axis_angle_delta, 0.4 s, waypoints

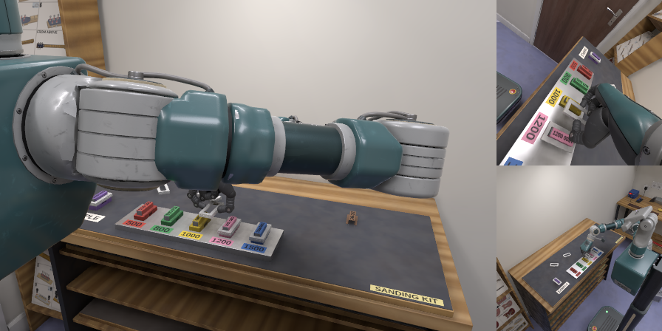R 433 -87 61, 0 -1 -100, 3 100 0, 16, tips 17 25 106, 17 67 108, 7 45 64, -10 42 57, -21 41 52. Base. Camera -244 -396 456, 89 29 -36, 32 -95 1

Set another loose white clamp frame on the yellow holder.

position: -0.6 2.6 -0.9; rotation: 0.15 0.05 0.99 1.9; gripper: 0.1; thumb: 0.0 0.1 -0.1; index: 0.1 -0.5 -0.2; middle: 0.0 0.0 0.1; ring: 0.0 0.0 0.0; little: 0.1 0.0 0.0
base: 0.0 0.1 0.0
